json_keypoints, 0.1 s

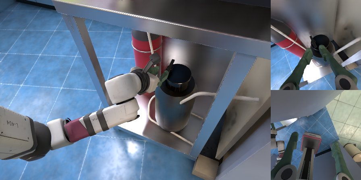R 543 24 901, 0 0 -100, 0 -100 0, 100. L 442 429 588, 72 44 -53, 52 -86 0, 21. Camera 264 43 1085, 13 57 -81, 94 -33 -9
{"right": {"points": [543.1, 24.5, 1021.5, 542.9, 84.4, 901.4, 543.0, -35.6, 901.5]}, "left": {"points": [355.4, 376.9, 651.5, 452.8, 411.9, 587.6, 431.6, 447.0, 587.5]}}

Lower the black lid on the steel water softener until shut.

{"right": {"points": [543.0, 24.4, 1021.6, 543.0, 84.4, 901.6, 543.0, -35.6, 901.6]}, "left": {"points": [319.8, 351.8, 654.9, 427.2, 371.2, 592.1, 388.1, 437.0, 592.2]}}
